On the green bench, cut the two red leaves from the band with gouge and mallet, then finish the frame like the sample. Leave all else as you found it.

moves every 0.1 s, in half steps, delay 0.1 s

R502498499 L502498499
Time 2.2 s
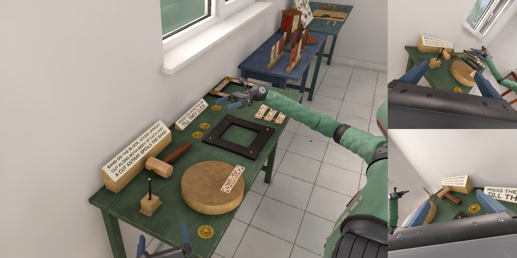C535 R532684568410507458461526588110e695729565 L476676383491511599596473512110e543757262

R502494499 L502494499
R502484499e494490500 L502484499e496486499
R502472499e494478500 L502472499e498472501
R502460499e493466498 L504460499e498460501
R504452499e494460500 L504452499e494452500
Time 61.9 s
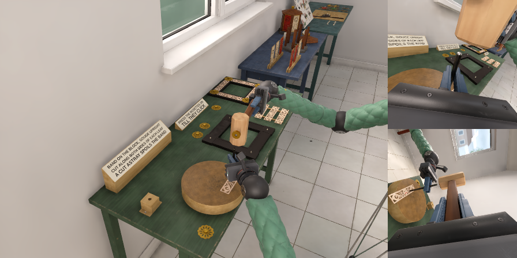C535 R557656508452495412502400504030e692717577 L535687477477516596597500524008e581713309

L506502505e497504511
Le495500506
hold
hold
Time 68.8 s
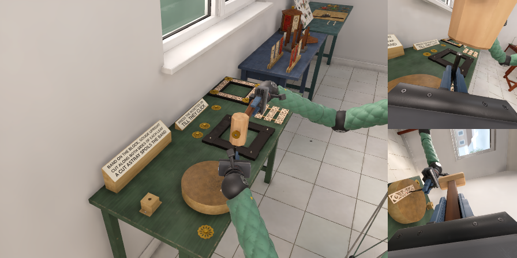C535 R557656508453495412502400505030e693716578 L538686478520517596598500480008e566696309

L520494490502580499500
L517494487500580500500
L516496485500580500500
L514496483498578501500
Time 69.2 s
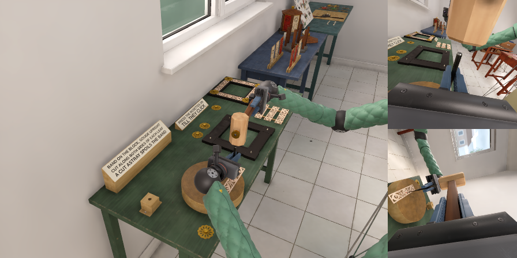C535 R556656508453495412502400505030e693716578 L541686476567516572573500432008e559701328

L514498483499576502500e445488618
L510498485499566502500e454484605
L507504488498550501500
L504508493498530501500
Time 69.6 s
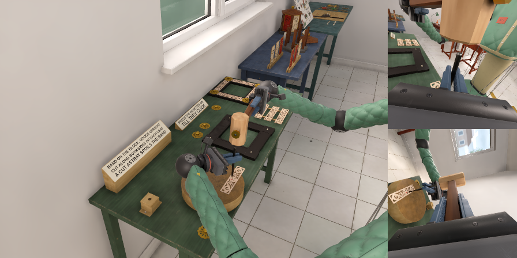C535 R556656508453495412502400505030e693716578 L543686472594516531532501405008e550699347

L503506497
L504502499
hold
hold
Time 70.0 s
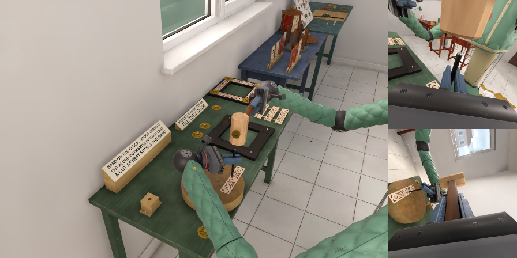C535 R557656508453495412502400505030e693716578 L543688472596516523523500403008e550699350

hold
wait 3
L501502498
L499506498
hold
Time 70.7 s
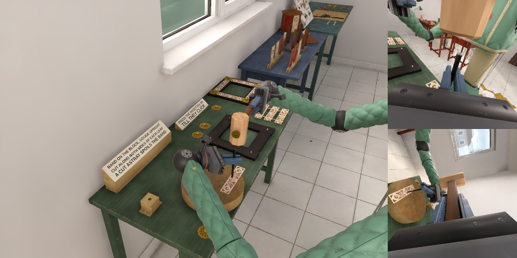C535 R557656508453495412502400505030e693716578 L542689472596516523523500403008e550700349

L500500500
L502500499
L502504499
hold
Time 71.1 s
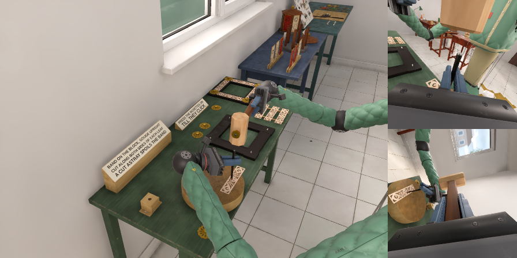C535 R557656508453495412502400505030e693716578 L542689472596516523523500403008e550700349

hold
hold
hold
hold
R491408484476500509500
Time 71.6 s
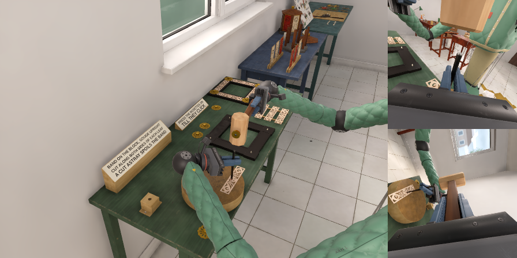C535 R557656508453495412502400505030e693716578 L542689472596516523523500403008e550700350

R483360472463502515500
R485514471502502501500
R494706487548500479500
R504654505535500485500
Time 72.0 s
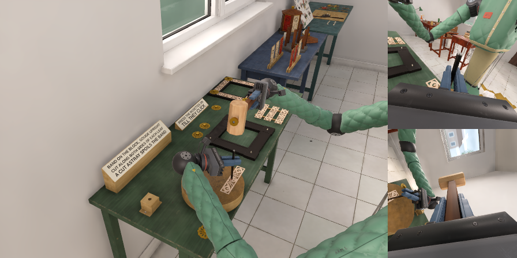C535 R553661503451500413500400500030e691716577 L542689471596516523523500403008e550700350

R506458507487500506500e485504492
R501346496472500510490e443488492
R501326498469498514490e433488486
R503518497509500495490e499486511
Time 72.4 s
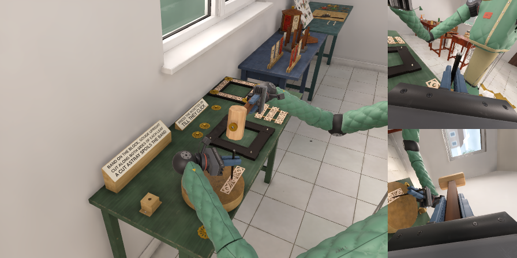C535 R554641504453479414509402519030e684718572 L542689472596516523523500403008e550700350

R504708499552500478490e557476544
R507658508537500485500e544486529
R506460507487500506500e484514482
R500348494471500509490e441502478
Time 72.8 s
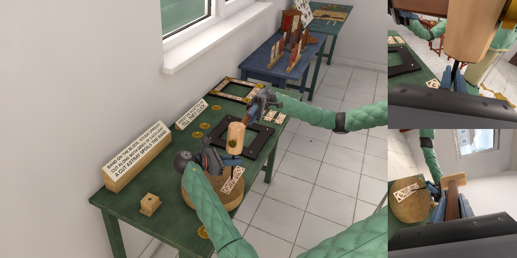C535 R554660504452492413503400507030e691719575 L542689472596517523523500403008e550700350

R501328496469500514490e432496476
R503520497510500497490e498490509
R502704501550500479490e554478542
R507658508537500483500e544486529
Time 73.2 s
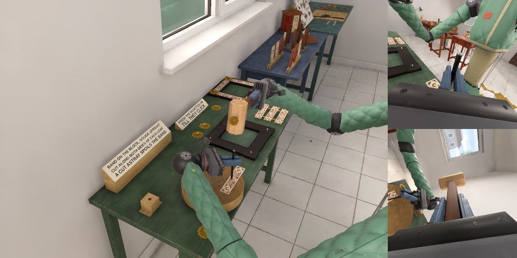C535 R553660503452499412500400501030e691715578 L542689471596516523523500403008e550700350

R506468507489500505500e488514481
R500350494470500511490e443502475
R501330496469500514490e434496476
R503522497509500495490e498490509
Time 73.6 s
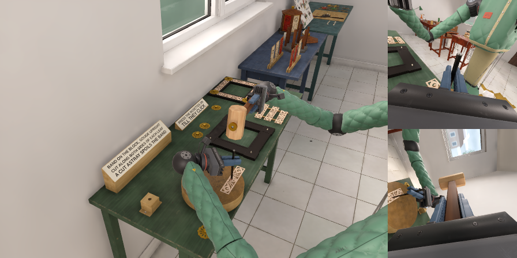C535 R554641504453480414508402518030e685718573 L542689472596516523523500403008e550700350

R504704501550500479490e554478542
R507652508535500483500e541490525
R506462507487500506500e486514479
R500350494470500511490e441502476
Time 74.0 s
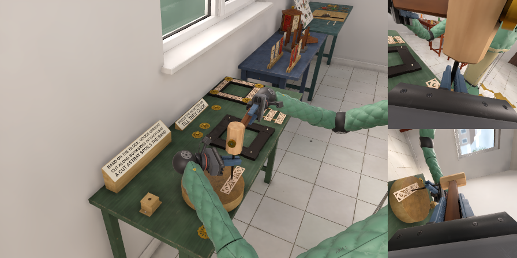C535 R554660504452493413503400507030e691719575 L542689472596517523523500403008e550700350

R501328496469500514490e432496476
R501518496509500495490e498490507
R505708503550500479490e558478541
R518652524533500486500e555488532
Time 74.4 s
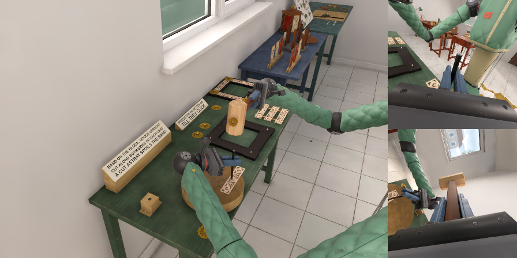C535 R553660503452500413500400500030e691715578 L542689471596516523523500403008e550700350

R527474534491498505500e511510495 L503498503
R518434520492498500490e489490505 L501486498
R509458508500500500490e488486508 L501472498
R504494501502500499490e494496500 L501474498
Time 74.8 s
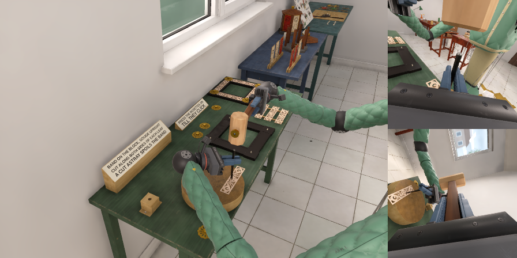C535 R556655508453494412503400506030e693716578 L542687472596516523523500403008e550699350

R504498501500500500490e493502496 L504486501
Re493506492
hold
hold
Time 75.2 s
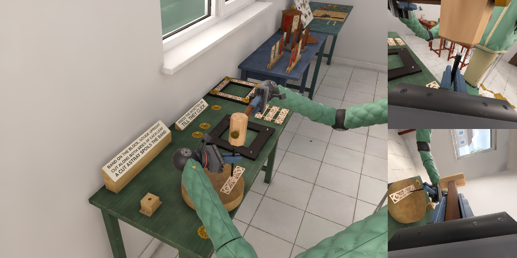C535 R557656508453495412502400504030e693715579 L542686472596516523523500403008e549699350

hold
R500486513496502499500 L497492497
R496474530494502495500 L488488495500498500500
R486462550495506489500 L466488491500490500500
R474458560494508479500 L444490487500482500500
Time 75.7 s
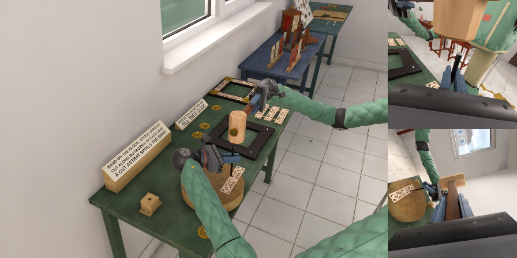C535 R556653512452496413499400505030e693711582 L540685471596516524524500403008e549698349

R451466552492512467500 L422490482500476500500
R431484535489516457500 L412492478501474502500
R416498521488518453500 L407496475500474500500
R411504516487518450500 L405496476500474500500
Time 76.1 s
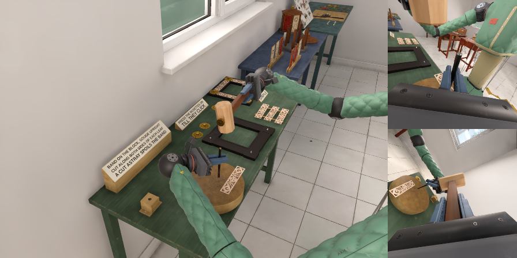C535 R544649522443507418473404511030e686697591 L524684468590517540540500408008e548695344

R410506514487518450500 L408496477500472500500
R410508512487520450500 L406492478501472502500e489480499
R411512508487520450500 L405492476501472502500e488478501
R411516503487520450500 L408492477500472500500
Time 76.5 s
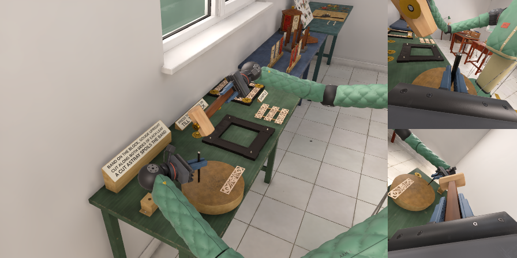C535 R525651525438524425443421523030e673681594 L504683463581516556557500418008e547691342

R412526497487518448500 L408496477500472500500
R410532491487518448500 L406494478500472500500
R409538487487520450500 L406494478500474500500
R410536485490520451500 L408494477500474500500
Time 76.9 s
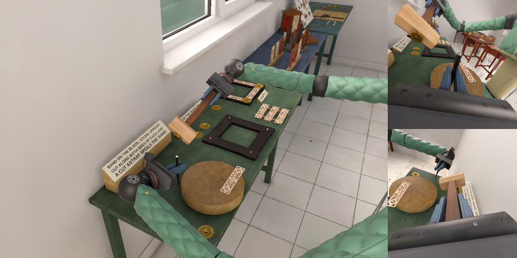C535 R506658525441542431421451537030e655668590 L483683458569516571572500430008e545687342

R412536484489520449500 L412494478500474500500
R414536484488518451500 L417496479499474502500
R423546485489518455500 L435500484499480502500
R434558488491516461500 L457508490500486500500
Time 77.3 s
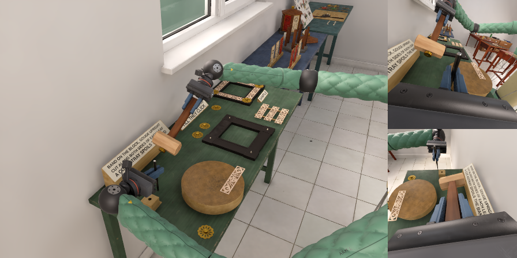C535 R487667522451558435415484550030e635658579 L464683454555516582583500444008e543684343

R458576492493510475500 L482518497
R480592496495506489500 L498520501
R498592501 L505516503
R507582504 L504508501
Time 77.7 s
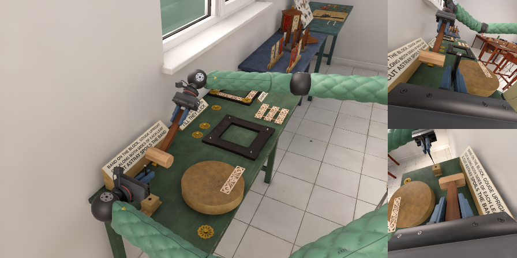C535 R479684521456564437418500557030e629662572 L460687453552516584585500447008e543685344

R512570513 L504502499
R516570520 L504498499
R520584525
R516590520
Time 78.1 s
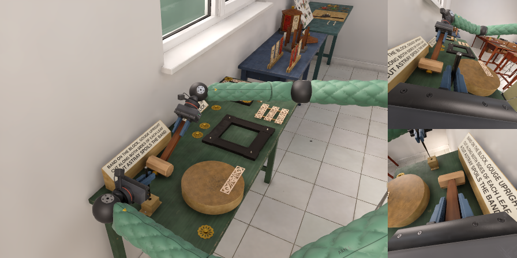C535 R481699524455561435418499557030e633671572 L461688453552516584585500447008e543685344

R513586515
R511580507
R507562502503500497500
R506548498
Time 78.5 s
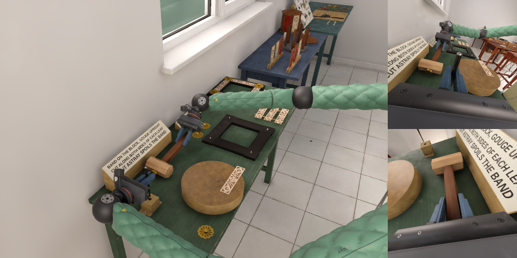C535 R483715528456562435418500557030e635678570 L460689453552516584585500447008e543686344

R503530497
R503520497
hold
R503502497
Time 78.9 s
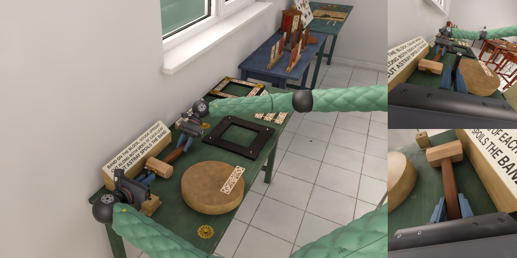C535 R483721528456562435418500557030e635680569 L460688453552516584585500447008e543685344

hold
hold
R501498498505498496518
hold
L502498499
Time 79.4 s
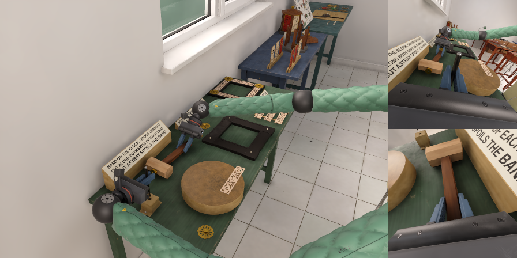C535 R483722527456563436417500556046e634679569 L460688453552516584585500447008e543685344

R504494501 L501500498
R505484503 L502500499
R507474502 L502500499
R512450505502500499500 L502500499
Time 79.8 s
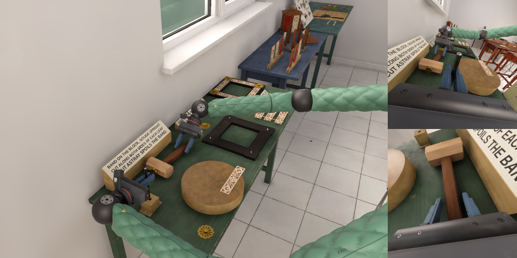C535 R483720527457564436417500556048e634678570 L460689452552516584585500447008e543686345

R520432504504500499500 L502500499
R538428487511500495500 L502500501
R556444458519498488500 L504500501
R572460433528498481500 L504502499
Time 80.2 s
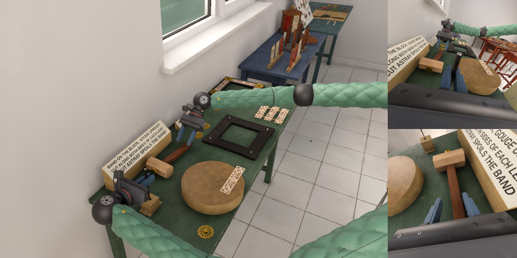C535 R489709526459569440417500556048e638670577 L460690452552516584585500447008e543686345

R581476415534496480500
R586484404535496477500 L502500499
R587484405535496477500 L502498501
R585482408535496477500 L502498501
